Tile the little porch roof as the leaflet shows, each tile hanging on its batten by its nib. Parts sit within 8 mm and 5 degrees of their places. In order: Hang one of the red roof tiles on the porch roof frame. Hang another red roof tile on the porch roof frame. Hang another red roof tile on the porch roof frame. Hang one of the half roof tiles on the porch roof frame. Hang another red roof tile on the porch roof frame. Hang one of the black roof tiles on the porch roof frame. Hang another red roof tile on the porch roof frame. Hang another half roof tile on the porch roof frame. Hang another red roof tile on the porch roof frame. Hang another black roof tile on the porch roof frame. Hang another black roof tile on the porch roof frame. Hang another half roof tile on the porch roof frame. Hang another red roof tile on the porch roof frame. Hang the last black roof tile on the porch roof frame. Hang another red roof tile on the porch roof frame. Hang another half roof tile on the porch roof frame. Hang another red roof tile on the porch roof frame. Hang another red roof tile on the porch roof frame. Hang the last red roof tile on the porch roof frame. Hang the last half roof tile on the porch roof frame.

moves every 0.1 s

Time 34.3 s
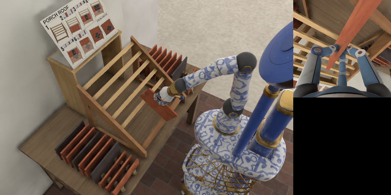C551 R513797486455584529447501415004t500484646i504504645m494504644e609700462

hold
R501498500
R502499501
hold
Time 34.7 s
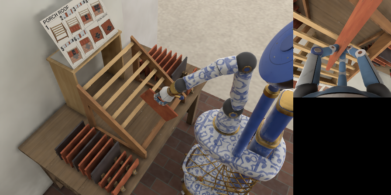C551 R513798486455584529447501415004t500484646i504504645m494504644e609700462

hold
hold
R497507502
R493515505500500501500
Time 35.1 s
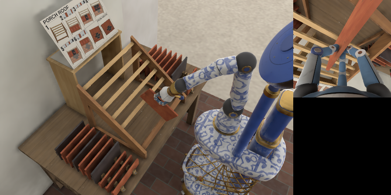C551 R513799486455584529447501415004t500484646i504504645m494504644e607700462

R493516505
R495510502501500500500
R494505494505504497500
R490502487510507494500
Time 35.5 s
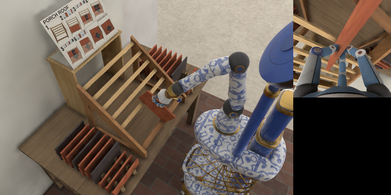C551 R510805487456584532445503416004t500484646i504504645m494504644e600701464

R487501484513509492500
R486502485513510492500
R485503485513510492500
R485505485513510492500
